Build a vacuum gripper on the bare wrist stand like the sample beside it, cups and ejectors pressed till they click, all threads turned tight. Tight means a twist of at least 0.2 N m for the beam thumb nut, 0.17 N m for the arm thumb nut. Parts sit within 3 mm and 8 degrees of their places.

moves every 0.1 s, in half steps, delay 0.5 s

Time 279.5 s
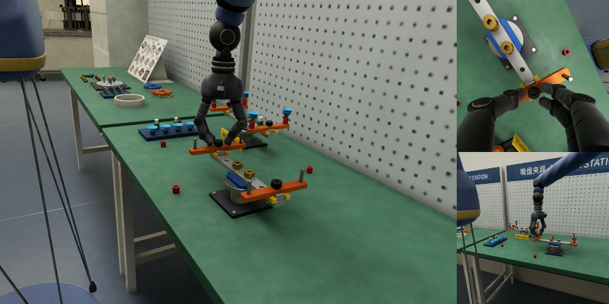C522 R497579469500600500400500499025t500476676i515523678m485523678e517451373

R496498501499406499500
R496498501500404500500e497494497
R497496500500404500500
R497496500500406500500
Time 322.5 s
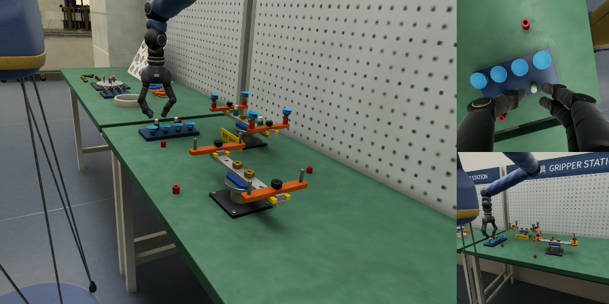C522 R436592561500600500401500484026t500475677i515524678m485524678e505459493

R499500501
hold
hold
hold
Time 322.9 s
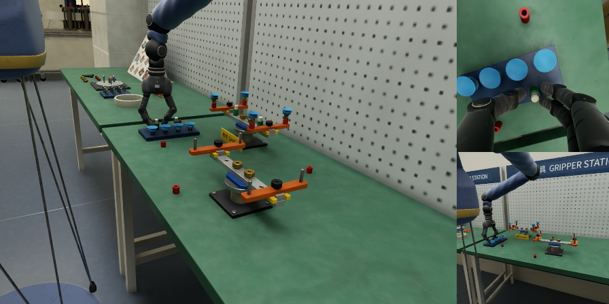C522 R437601561500600500401500484026t500475677i515524678m485524678e504465494

Rt500505500i500495500m500495500
R497498503
Rt500505500i500495500m500495500
Rt500505500i500495500m500495500
Rt500505500i500495500m500495500
Rt500505500i500495500m500495500
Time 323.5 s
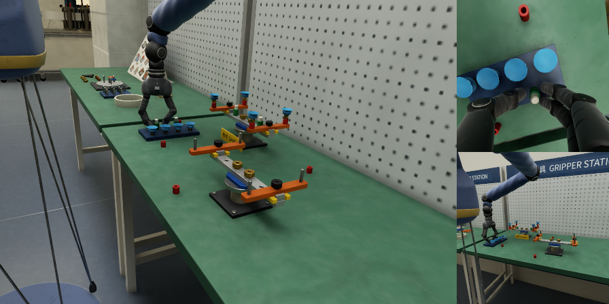C522 R436602561500600500401500484026t500475677i515523678m485523678e504466494

Rt500499500i500500499m500495500
Rt500502499i500498499m500499499
Rt500506497i500496498m500498498
Rt500507497m500498498
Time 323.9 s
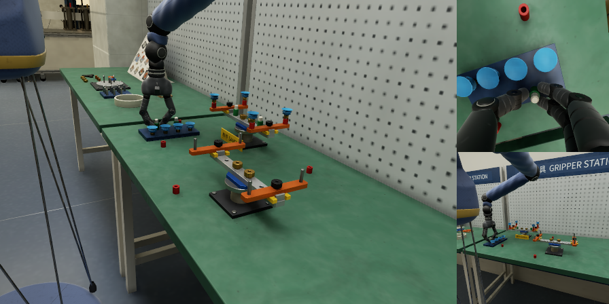C522 R436602561500600500401500484012t500482677i515517678m485517678e504466494

Rt500506498i500496499m500497499
Rm500496499
hold
Ri500495499
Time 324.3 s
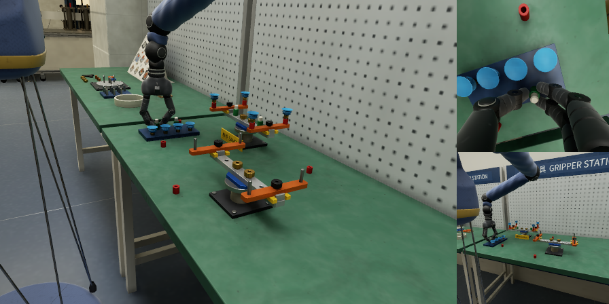C522 R436601561500600500401500484010t500483677i515516678m485515678e504466494

hold
Rm500495498
R499494501
R499476501t500506498
R500454497i500495498
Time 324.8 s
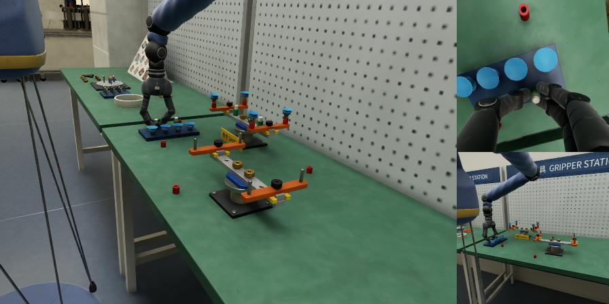C522 R436602561500600500401500484008t500484676i515515678m485515678e504466494

R510440479499498499500
R525438457499494499500
R541450433500492500500m500495498e539454427
R554466412500492500500t500507497e548462402
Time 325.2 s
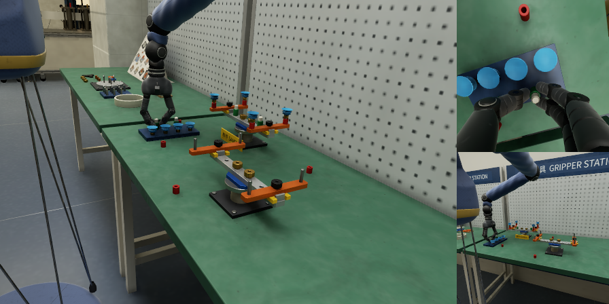C522 R437601561500600500401500484008t500484676i515515678m485515678e504465494

R560474404500490500500e546470392
R560474404499490501500e542468388
R559474405497490500500e537466388
R559476405497490500500e531474382
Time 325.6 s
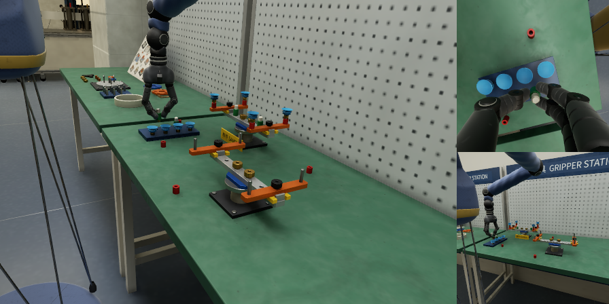C522 R441589555500600500402500481008t500484676i515515678m485515678e507457488

R559472405499490499500e527472375
R560472404499490499500e520472373
R559474405497490500500e516470369
R559476405497490500500e507476371
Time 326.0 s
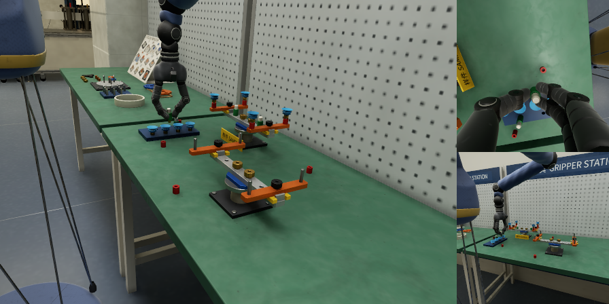C522 R454583534500600501403500474007t500485676i515515678m485515678e517448466

R559474405499490499500e500476364
R559472405499490499500e493478360
R560472404497490500500e486482361
R560472407497490500500e479484365
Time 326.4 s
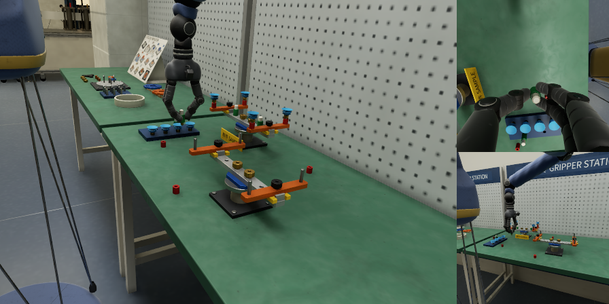C522 R468577513500600501406501467007t500485676i515515678m485515678e523442439

R559478405497490500500e472490366
R559484405499490499500e466496369
R556494414499492499500e466504386
R547506425499492499500e470514407
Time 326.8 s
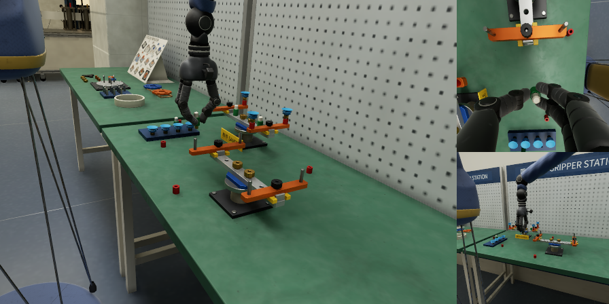C522 R482572491500600501409501459007t500485676i515515678m485515678e523436409

R535516441499494499500e475534422
R525518457499496499500e480546439
R513520476t500506498i500494497e490538466
R503516494
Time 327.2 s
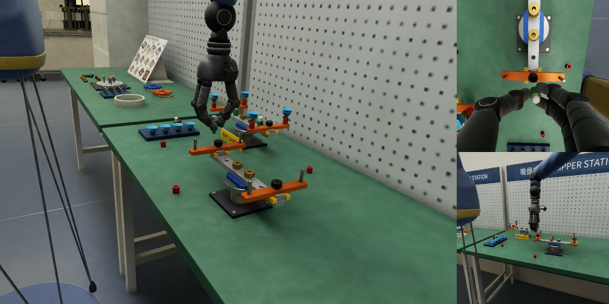C522 R495568471500600501412500452007t500485676i515515678m485515677e517434380

R497512503
R497506503
R497502500
R497500500
